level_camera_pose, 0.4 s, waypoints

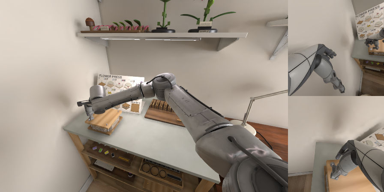R -355 457 505, -16 98 -15, -66 0 75, 14, tips 16 30 122, 18 72 124, 7 47 80, -11 43 71. L -515 177 263, 0 100 0, 45 0 -89, 104, tips 9 10 133, 25 -112 135, 6 -113 135, -11 -113 131. Base. Head -27 30. Camera 556, 0 51 86, 100 0 0
R411614376484598485434500575014t500500500i500500500m500500500r500500500 L371544316500600500545500411104t500500500i500500500m500500500r500500500 B500500500 E500500

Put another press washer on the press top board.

R413609377484598485434500575014
